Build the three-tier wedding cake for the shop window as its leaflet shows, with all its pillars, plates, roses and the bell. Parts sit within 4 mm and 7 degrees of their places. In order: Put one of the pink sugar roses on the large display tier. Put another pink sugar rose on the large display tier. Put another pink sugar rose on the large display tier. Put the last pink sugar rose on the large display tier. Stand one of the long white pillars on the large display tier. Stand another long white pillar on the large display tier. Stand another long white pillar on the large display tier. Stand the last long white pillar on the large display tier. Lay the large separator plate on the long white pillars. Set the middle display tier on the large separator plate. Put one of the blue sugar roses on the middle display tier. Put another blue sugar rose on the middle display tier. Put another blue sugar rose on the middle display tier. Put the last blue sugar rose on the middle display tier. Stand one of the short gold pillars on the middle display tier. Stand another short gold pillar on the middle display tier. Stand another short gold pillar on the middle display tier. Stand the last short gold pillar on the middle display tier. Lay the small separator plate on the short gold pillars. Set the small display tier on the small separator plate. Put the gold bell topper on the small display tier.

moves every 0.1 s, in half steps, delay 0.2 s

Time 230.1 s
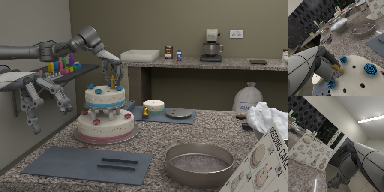C516 R449560411551582474573443462089t510498634i526603635m507604635r489544571e324522398 L463580594500600499400500509010t516464634i525438636m507437635r489453560e372553654

Lt500487496i499508497m500504498
Lt500496499i499502500m500501500
Lt500501500i499499500m500499500
hold
Lt500501500i500499500m500499500
Li500499500m500499500
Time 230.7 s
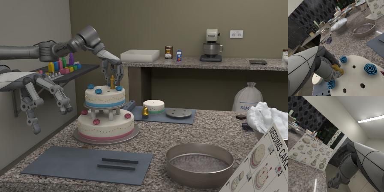C516 R449560411551582473573443462089t510498634i526603635m507604635r489544571e325522398 L463580594500600499400500509013t516466635i526437636m507436635r489453560e372553654

Lt500502500i500496500m500497500
Lt499506499i500492499m500493500r500502503
Lt499509499i500489499m500490500r500503507
Lt499509500i500489500m500489501r500503507
Lt499505500m500493500r500502507
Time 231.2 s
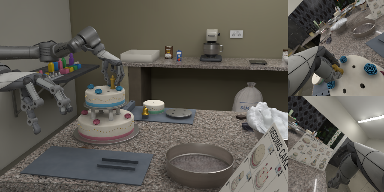C516 R449560411551582473573443462089t510498634i526603635m507604635r489544571e324522398 L463581594500600499400500509022t515470634i526432635m507431635r489454562e372553654

Lm500497500
Lr500500503
hold
Lr500500501
Lr500500501
hold
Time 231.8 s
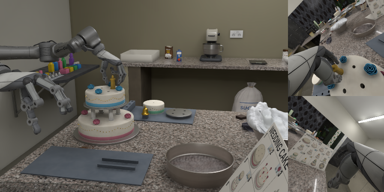C516 R449560411551582473573443462089t510498634i526603635m507604635r489544571e324522398 L463581594500600499400500509038t514476634i526423636m507422635r489457571e372553654

hold
L496488502
L496474502
L497450501
L498432503
L496422510
L495430518
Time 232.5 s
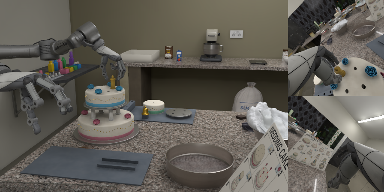C516 R449560411551582473573443462089t510498634i526603635m507604635r489544571e324522398 L463572594500600499400500509038t514476634i526423636m507422635r489457571e373549653

L495456537500496500500e495472508
L496490559499494502500e484490525
L496522581500492500500
L494548596500492500500
L493564604500490500500
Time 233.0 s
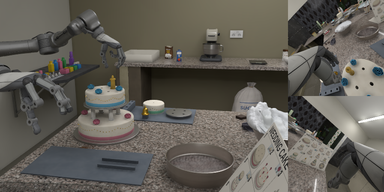C516 R449560411551582474573443462089t510498634i526603635m507604635r489544571e324522398 L462564605500600499400500506038t514476634i526423636m507422635r489457571e370544658

L492572609500490500500
L493574612500490500500
L493574612500490500500e455530545
L493572612500488500500e459528538
L493572607500488500500e463528531
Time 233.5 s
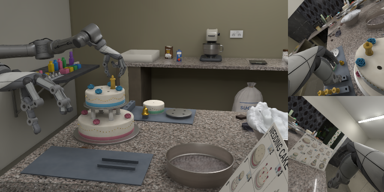C516 R449560411551582474573443462089t510498634i526603635m507604635r489544571e324522398 L461583633500600499400500497038t514476634i526423636m507422635r489457571e358553672

L492568594500490500500e471526524
L494562579501492498500
L495556556
L496550536501496498500
L497536519
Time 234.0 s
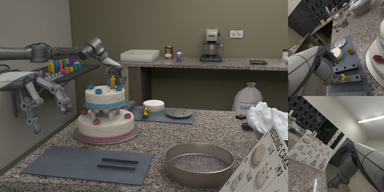C516 R449560411551582473573443462089t510498634i526603635m507604635r489544571e324522398 L460600655500600499401500489038t514476634i526423636m507422635r489457571e349559679

L496524510
L498508503500500500500
L497502501
hold
hold
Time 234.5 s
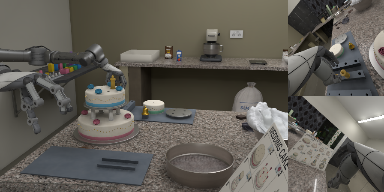C516 R449560411551582473573443462089t510498634i526603635m507604635r489544571e324522398 L460606658500600499401500488038t514476634i526423636m507422635r489457571e348562679

hold
hold
L497498498
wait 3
L498514499
L498530499
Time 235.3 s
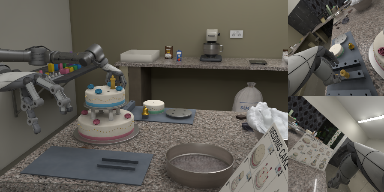C516 R449560411551582473573443462089t510498634i526603635m507604635r489544571e324522398 L460606657500600499401500488038t514476634i526423636m507422635r489457571e348562679

L498542499
L498544499501500498500
L497542501
L497536501
L497528501
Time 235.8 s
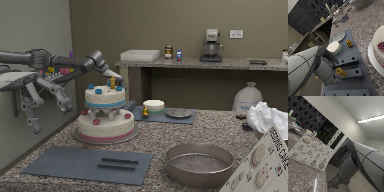C516 R449560411551582473573443462089t510498634i526603635m507604635r489544571e324522398 L460616657500600500401500488038t514476634i526423636m507422635r489457571e348567678

L496522500
L497510501
L498502499500500500500
hold
L497498501
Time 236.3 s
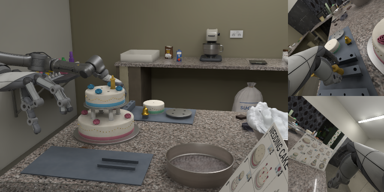C516 R449560411551582473573443462089t510498634i526603635m507604635r489544571e324522398 L460621657500600500401500488038t514476634i526423636m507422635r489457571e348570678

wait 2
Lt500497500i500504500m500503500
Lt501496500i500506500m500505500
Lt501496500
Lt501496500i500506500m500505500
Li500506500m500505500
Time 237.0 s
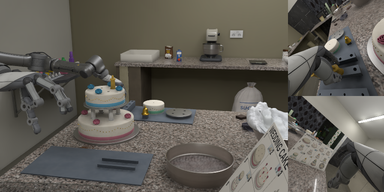C516 R449560411551582473573443462089t510498634i526603635m507604635r489544571e324522398 L460621657500600500401500488030t515473634i526428636m507426635r489457571e348570678

Lt501497500i500506500
Lt501497500i500506499m500505500
Lt501496500i500506499m500505500
Li500505500m500505500
Lt501496500i500504500m500505500
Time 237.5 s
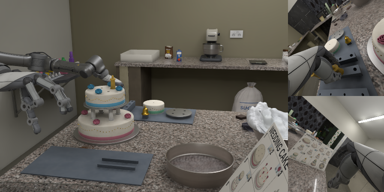C516 R449560411551582473573443462089t510498634i526603635m507604635r489544571e324522398 L460621657500600500401500488017t515468634i526437635m507434635r489457571e348570678

Lt501496500i500499500m500505500
Lt500501500m500502500
Lt500494499i499504499m500502499r500500499
Lt501489497i499507498m500505497r500500497
Lt501492498i499505499m500503498
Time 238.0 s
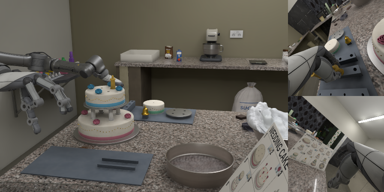C516 R449560411551582473573443462089t510498634i526603635m507604635r489544571e324522398 L460621657500600500401500488013t516467634i526438635m507437636r489457571e348570678

Lt501491498i499505499m499504498r500500497
Lt501490497i499506498m499505498r500500497
Lt501489497r500500497
Lt501488497i499508498m500506498r500500497
L497492501t501487497r500499497
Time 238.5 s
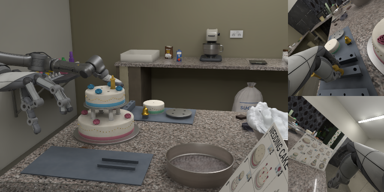C516 R449560411551582473573443462089t510498634i526603635m507604635r489544571e324522398 L460621657500600500401500488011t516466634i526439635m506438635r489457566e348570678

L497480501t501487496m500506497r500499497
L497458501t501487496i498507497r500499497
L497432501t501487496e511464502
L497404493t501487496r500499498e513450501
L498382480500502500500t501486496e519446496
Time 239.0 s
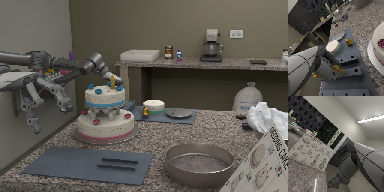C516 R449560411551582473573443462089t510498634i526603635m507604635r489544571e324522398 L460613657500600500401500488010t516465634i526440636m507438635r489455562e348566679

L498378454500504500500t501485495i498509497m500507497r500498499e527450487
L498386428500506500500t501483495m500508497e536454478
L498396406499508502500t501483495e541454469
L496400398499508502500t501483495e545456462
L496400398500508500500t501483494i497510496m499508496
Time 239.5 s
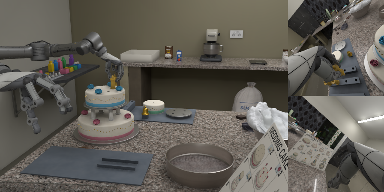C516 R449560411551582473573443462089t510498634i526603635m507604635r489544571e324522398 L460585643500600500400500492010t516465634i527440636m507438635r489453560e353553676

L497402396500508500500t501483494
L497402396500508500500t501483494
L497406394499508502500t501483495
L496414391499510502500t501483495
L496426386500510500500t501483495
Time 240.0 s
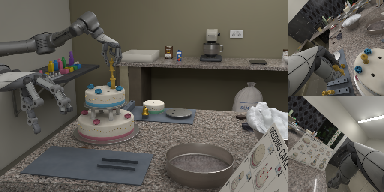C516 R449560411551582473573443462089t510498634i526603635m507604635r489544571e324522398 L460560616500600500400500499010t516465634i526440636m507438635r489453560e366542664

L495452388500510500500t502483495m499507497
L496484395500508500500t502483495e536484435
L496522410500508500500t502483495
L496554429498506499500t501483494
L497574453498504499500t501483494
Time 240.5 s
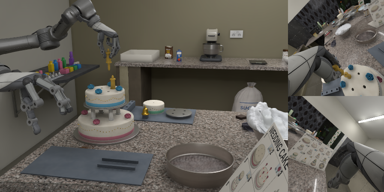C516 R449560410551582473573443462089t510498634i526603635m507604635r489544571e324522398 L460551588500600500400500507010t516465634i526440636m506438635r489453560e376536648

L497570475t501483494
L496556488500502500500t501483495
L496536495t501483495
L497518498t501483495
L497506501498500499500t501483494
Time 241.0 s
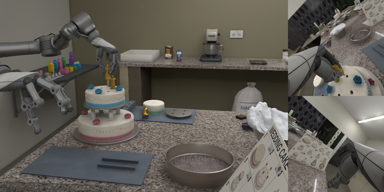C516 R449560411551582473573443462089t510498634i526603635m507604635r489544571e324522398 L460567580499600500400499509010t516465634i526440636m506438635r489453560e377545646

Lt501483494
L498498503t501483494
Lt501483495
Lt501483495
Lt501483495
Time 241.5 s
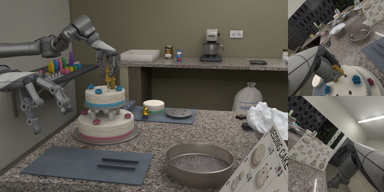C516 R449560411551582473573443462089t510498634i526603635m507604635r489544571e324522398 L460568580500600500400500509010t516465634i526440636m506438635r489453560e377546646

L497498505t501483495
Lt501483494
Lt501483494
Lt501483494
Lt501483495
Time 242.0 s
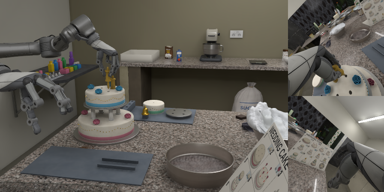C516 R449560411551582473573443462089t510498634i526603635m507604635r489544571e324522398 L460568580500600500400500509010t516465634i526440636m506438635r489453560e377546646

Lt500483495
L496504502t500483495
L494512501t500483495
L493518503t500483494
L496518502t500483494
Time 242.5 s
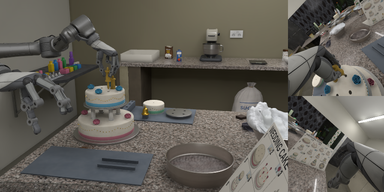C516 R449560411551582474573443462089t510498634i526603635m507604635r489544571e324522398 L460569580500600500400500509010t516465634i526440636m506439635r489453560e377547646

L498514503t500483495
L499510502t500483495
Lt500483495i497511496
L496502502t500483495
Lt500483495m500506498
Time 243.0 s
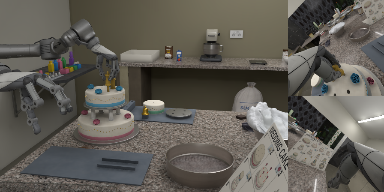C516 R449560411551582474573443462089t510498634i526603635m507604635r489544571e324522398 L460573580500600500400500509010t516465634i526440636m506439635r489453560e377549647

Lt500483495
Lt500483495
L497508501t500483495m500506497
L497518501t500483495
L498526503t500483495
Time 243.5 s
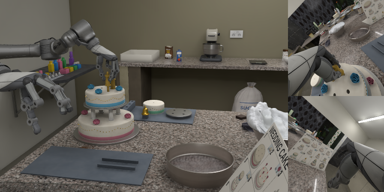C516 R449560411551582473573443462089t510498634i526603635m507604635r489544571e324522398 L459574580500600500400500509010t516465634i525440636m506438635r489453560e377550647

L498524503t500483494
L496522502t499483494e500508500
L496518502t499483494
L496510502t499483495
Lt499483495
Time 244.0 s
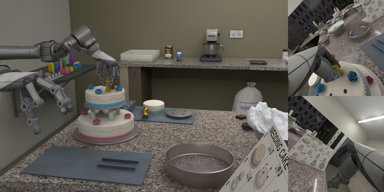C516 R449560411551582474573443462089t510498634i526603635m507604635r489544571e324522398 L459580580500600500400500509010t516465634i525440636m506438635r489453560e376553648

Lt499483495
Lt499483495
Lt499487496i499508497m500504498
Lt500496499i500503499m500501499
Lt500501500i500499500m500499500
hold
Lt500501500i499499500m500499500
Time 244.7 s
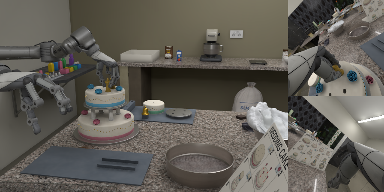C516 R449560411551582473573443462089t510498634i526603635m507604635r489544571e324522398 L459580580500600500400500509012t516467634i526439636m507438635r489453560e376553648

Li499499500m500499500
Lt500503500i500497500m500497500
Lt499506500i500491500m500491500r500501503
Lt499509500i500487500m500489500r500501505
Lt499509500i500487500m500489500r500501506
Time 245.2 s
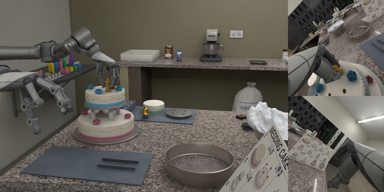C516 R449560411551582473573443462089t510498634i526603635m507604635r489544571e324522398 L459581580500600500400500509020t515470634i525435636m507434635r489453561e376553648

Lt499505500r500501506
Lt500501500r500501505
Lt500499500r500502504
Lt500498500
Lr500501502
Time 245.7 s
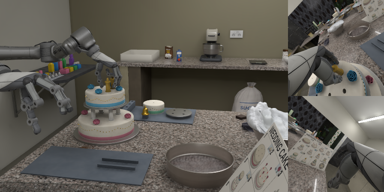C516 R449560411551582473573443462089t510498634i526603635m507604635r489544571e324522398 L459581580500600500400500509039t514477634i525422636m507423635r489456570e376553648

Lr500500501
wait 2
L499486502
L499470502
L497444501
L495424504
L498416515
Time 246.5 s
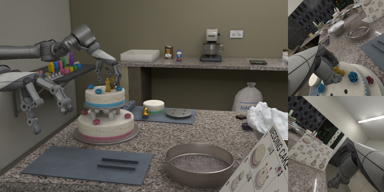C516 R449560411551582473573443462089t510498634i526603635m507604635r489544571e324522398 L460575580500600500400500509037t514476634i525422636m507423635r489456571e377550647

L500426531
L501452558499496502500
L501482584497494501500e479490541
Re509500501 L504512614500492500500e465506558
L504530628500492500500e458514566
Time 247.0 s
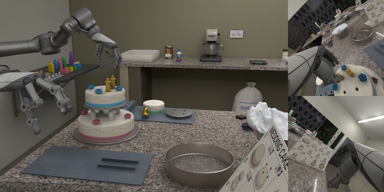C516 R449560410551582474573443462089t510498634i526603635m507604635r489544571e325521398 L460561590499600499400499507037t514476634i525422636m507423635r489456571e374542652

L503550630500492500500
L505552626500492500500
R497498501 L504562624500492500500
L504566624500492500500
L502568624501492498500
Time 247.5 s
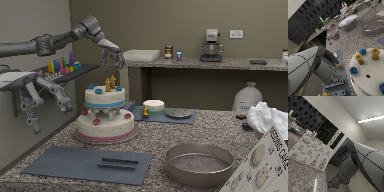C516 R449560411551582474573443462089t510498634i526603635m507604635r489544571e324522397 L461573623499600499400499500037t514476634i525422636m507423635r489456571e362548668

L502566624501490498500
L503566623500490500500e468522527
L504564621500492500500e475520520
L504560609501492498500e481520514
L502558594501494498500
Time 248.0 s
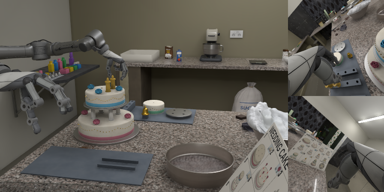C516 R449560411551582473573443462089t510498634i526603635m507604635r489544571e324522397 L462590655499600499400499492037t514476634i525422636m507423635r489456571e352555677

L500554567501496498500
L499550542501496498500
L498540522
L498524511
L497510505
